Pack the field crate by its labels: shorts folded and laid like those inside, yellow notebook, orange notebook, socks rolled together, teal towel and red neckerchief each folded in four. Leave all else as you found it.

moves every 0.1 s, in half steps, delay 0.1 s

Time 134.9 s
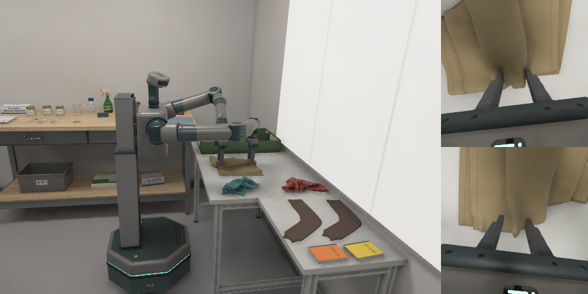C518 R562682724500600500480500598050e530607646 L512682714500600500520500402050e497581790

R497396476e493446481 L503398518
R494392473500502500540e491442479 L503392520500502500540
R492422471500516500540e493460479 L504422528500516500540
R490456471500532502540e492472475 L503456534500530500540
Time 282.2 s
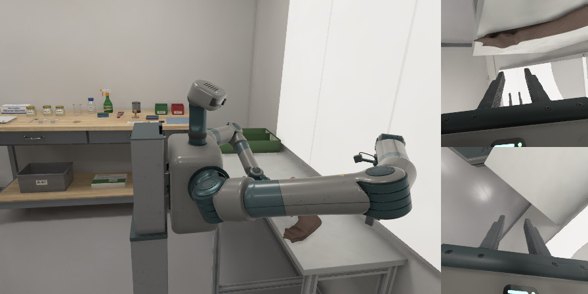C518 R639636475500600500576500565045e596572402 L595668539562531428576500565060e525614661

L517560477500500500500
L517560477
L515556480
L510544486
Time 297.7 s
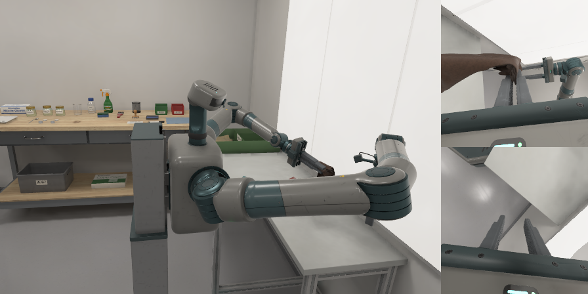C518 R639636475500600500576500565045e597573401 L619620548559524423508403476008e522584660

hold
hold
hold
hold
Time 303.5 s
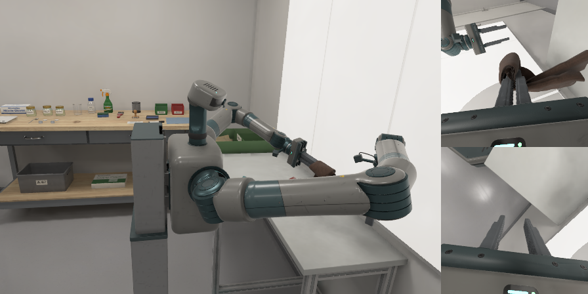C518 R639636475500600500576500565045e597573401 L619620548559524423492597524007e522584660

hold
hold
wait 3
L497498496501502496500
L497498492503504492500
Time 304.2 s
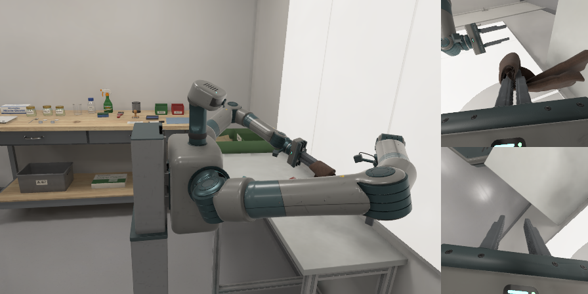C518 R639636475500600500576500565045e597573401 L619620548559524423492597524007e522584660

L496500488504506487500
L496500486507508481500
L496500484509510477500
L496500482510510470500
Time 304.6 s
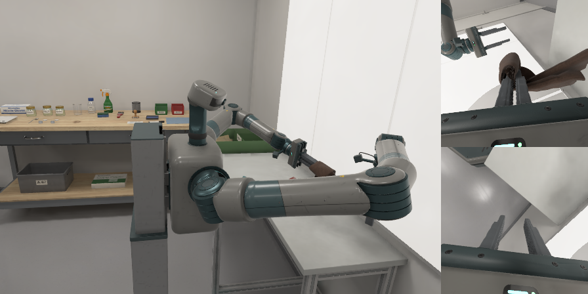C518 R639636475500600500576500565045e597573401 L619621546558522422499596527007e523587660

L496502482511510466500
L496502484511510462500
L496500488513508460500
L497500492512508458500
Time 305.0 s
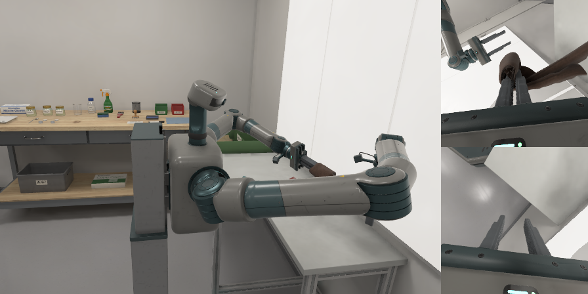C518 R639636475500600500576500565045e597573401 L619621543557517420517593532007e525595660

L497500494514506456500
L498500498514504456500
L499500504514502456500
L499500508514498458500
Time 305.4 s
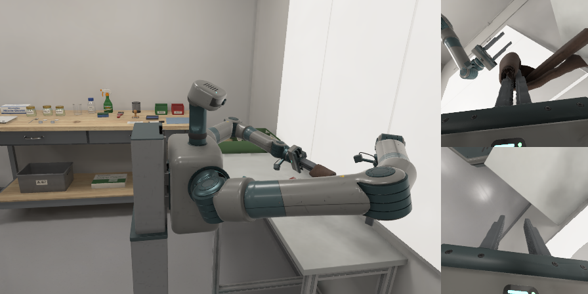C518 R639636475500600500576500565045e597573401 L619622543557508419543582538006e524610661

L500500512514498458500
L498500514515496462500
L498502516513496466500
L500502514512494470500
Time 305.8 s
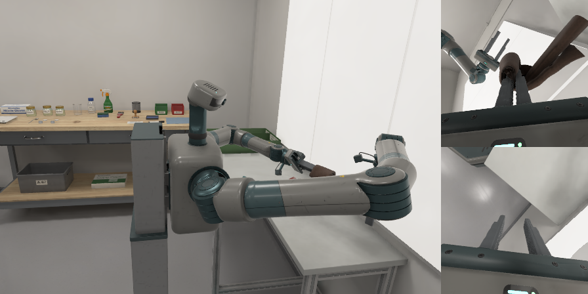C518 R639636475500600500576500565045e597573401 L619622544559502419558568544006e522617661

L500502512509496475500
L499500510507496481500
L499500508504498487500
L499498504503498492500
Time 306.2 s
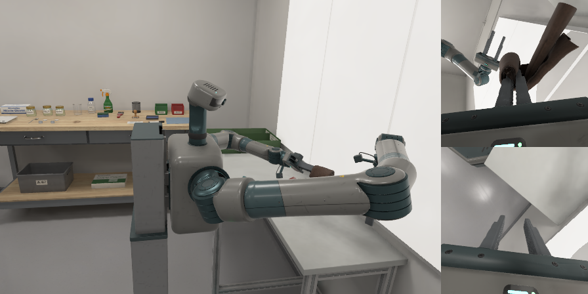C518 R639636475500600500576500565045e597573401 L619623547561498421566556550006e519624661

hold
hold
hold
hold
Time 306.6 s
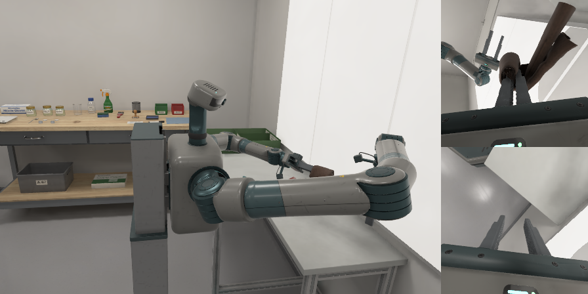C518 R639636475500600500576500565045e597573401 L619623548562496422568553551006e518626661

hold
hold
hold
hold
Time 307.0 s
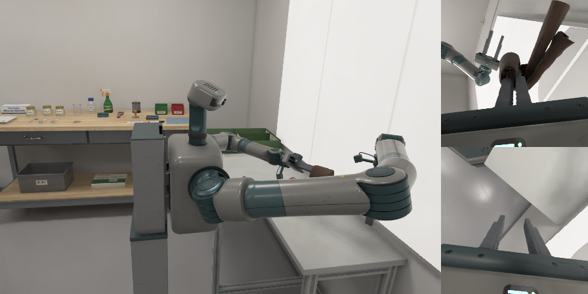C518 R639636475500600500576500565045e597573401 L619623548562496422568553551006e518626661

hold
hold
hold
hold
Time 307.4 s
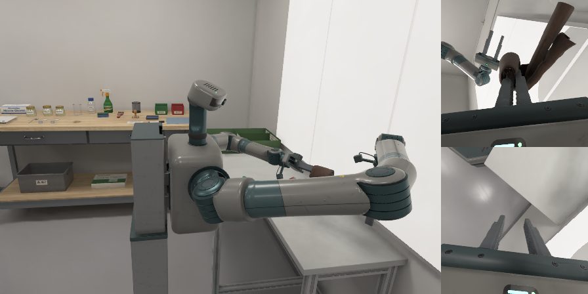C518 R639636475500600500576500565045e597573401 L619623548562496422568553551006e518626661

hold
hold
hold
hold
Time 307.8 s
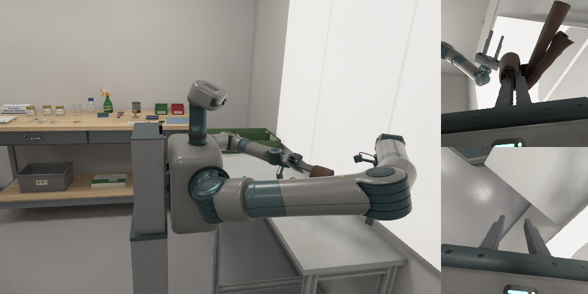C518 R639636475500600500576500565045e597573401 L619623548562496422568553551006e518626661

hold
hold
hold
hold
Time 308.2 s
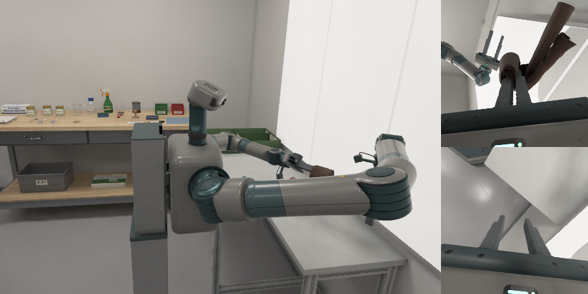C518 R639636475500600500576500565045e597573401 L619623548562496422568553551006e518626661

hold
hold
hold
hold
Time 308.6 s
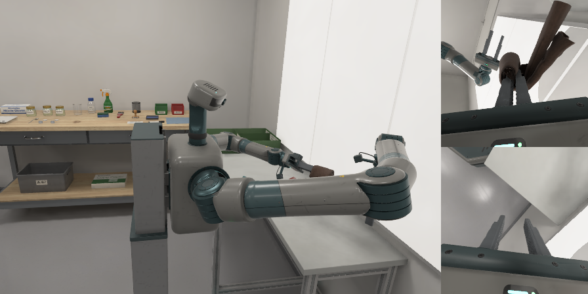C518 R639636475500600500576500565045e597573401 L619623548562496422568553551006e518626661

hold
hold
L498498500505500495500
L498498500519498477500
L498498498538498454500
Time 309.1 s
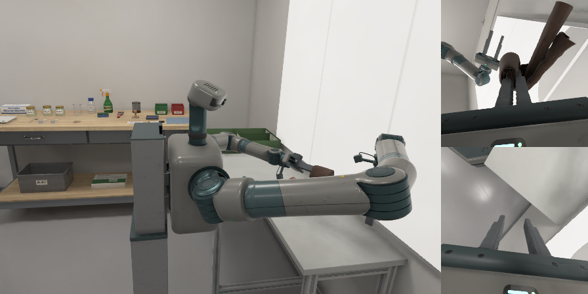C518 R639636475500600500576500565045e597573401 L619623548562496422568552552006e518626661

L498498498550498438500
L498498498555498432500
L498498498557498429500
L498498498557496429500
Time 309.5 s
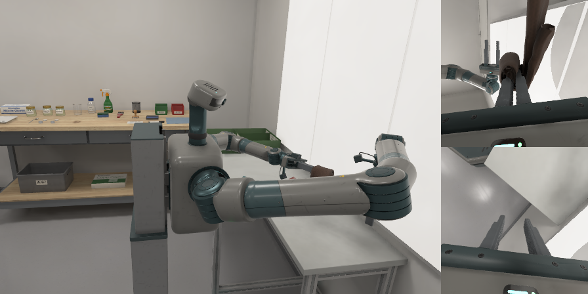C518 R639636475500600500576500565045e597573401 L619623548562497422578517561006e518626661

L498496498557496429500
L498496498557496429500
L498498498557498429500
L498498498557498429500
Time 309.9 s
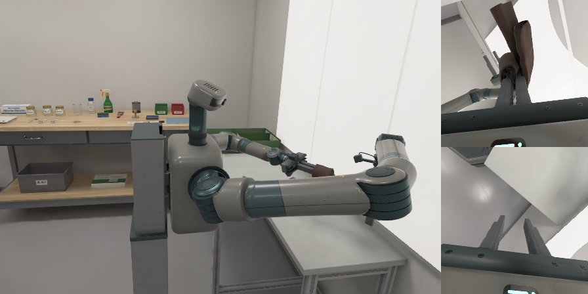C518 R639636475500600500576500565045e597573401 L619623548562496422573466559006e518626661

L498498498557496429500
L498498498557496429500
L498498498557496429500
L498498498559496431500
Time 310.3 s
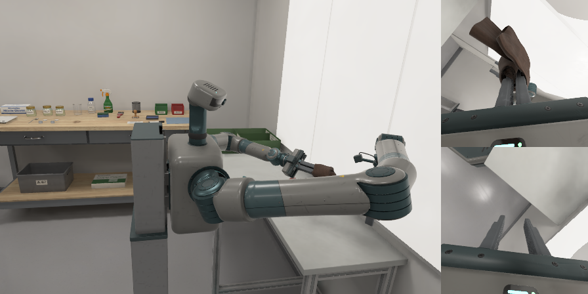C518 R639636475500600500576500565045e597573401 L619623548562496422549424542006e518627661

L498498498559496431500
L498496498559496429500e504504499
L497498496557498429500e499530494
L498498498553498434500e499544490
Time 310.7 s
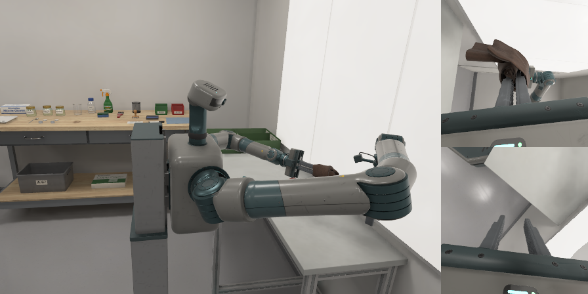C518 R639636475500600500576500565045e597573401 L619623548562497422511402513006e518625662

L498498498538498452500e499534492
Le501522494
Le503512495
L497496496
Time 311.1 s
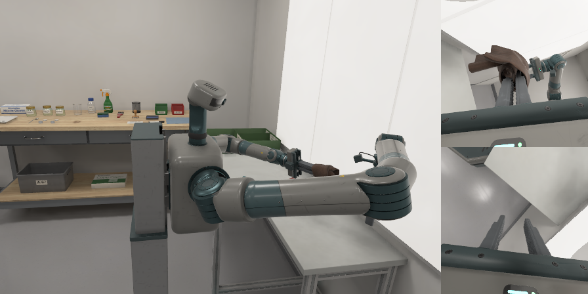C518 R639636475500600500576500565045e597573401 L619623548562496421481402490006e517630661

L497496496502500500500e504504497
hold
hold
hold
